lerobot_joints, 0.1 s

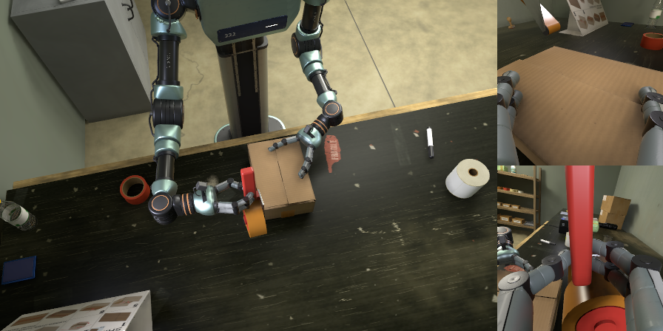R joints 45 15 49 101 -97 -8, 639 -152 330, 6 100 0, 97 -6 22, 15, tips 0 -16 145, 12 17 147, -12 16 147. L joints -11 -3 100 73 -62 1, 462 24 119, 47 -85 -23, -88 -47 -7, 126, tips 0 76 145, 12 -74 147, -12 -74 146. Torso joints 801. Base. Camera 1084 -205 1318, -47 7 -88, 24 97 -5
{"right_j1.pos": 45.4, "right_j2.pos": 15.5, "right_j3.pos": 48.5, "right_j4.pos": 101.1, "right_j5.pos": -96.6, "right_j6.pos": -8.0, "right_grip.pos": 12, "right_thumb_x.pos": 0.0, "right_thumb_y.pos": -15.8, "right_thumb_z.pos": 144.6, "right_index_x.pos": 11.5, "right_index_y.pos": 17.0, "right_index_z.pos": 146.9, "right_middle_x.pos": -11.5, "right_middle_y.pos": 16.3, "right_middle_z.pos": 146.8, "left_j1.pos": -11.4, "left_j2.pos": -2.6, "left_j3.pos": 100.0, "left_j4.pos": 73.5, "left_j5.pos": -62.1, "left_j6.pos": 1.2, "left_grip.pos": 100, "left_thumb_x.pos": 0.0, "left_thumb_y.pos": 75.5, "left_thumb_z.pos": 145.3, "left_index_x.pos": 11.5, "left_index_y.pos": -73.7, "left_index_z.pos": 146.9, "left_middle_x.pos": -11.5, "left_middle_y.pos": -73.9, "left_middle_z.pos": 146.3, "t1.pos": 801.4, "forward.pos": 0.0, "left.pos": 0.0, "turn_left.pos": 0.0}

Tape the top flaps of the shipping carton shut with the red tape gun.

{"right_j1.pos": 45.7, "right_j2.pos": 9.7, "right_j3.pos": 50.4, "right_j4.pos": 96.8, "right_j5.pos": -92.5, "right_j6.pos": -4.7, "right_grip.pos": 1, "right_thumb_x.pos": 0.0, "right_thumb_y.pos": 9.8, "right_thumb_z.pos": 131.5, "right_index_x.pos": 11.5, "right_index_y.pos": -6.9, "right_index_z.pos": 136.0, "right_middle_x.pos": -11.5, "right_middle_y.pos": -7.6, "right_middle_z.pos": 135.5, "left_j1.pos": -11.5, "left_j2.pos": -2.5, "left_j3.pos": 99.5, "left_j4.pos": 73.3, "left_j5.pos": -61.8, "left_j6.pos": 1.0, "left_grip.pos": 100, "left_thumb_x.pos": 0.0, "left_thumb_y.pos": 72.5, "left_thumb_z.pos": 146.4, "left_index_x.pos": 11.5, "left_index_y.pos": -72.8, "left_index_z.pos": 147.2, "left_middle_x.pos": -11.5, "left_middle_y.pos": -72.1, "left_middle_z.pos": 147.0, "t1.pos": 801.2, "forward.pos": -0.2, "left.pos": 0.2, "turn_left.pos": 0.0}
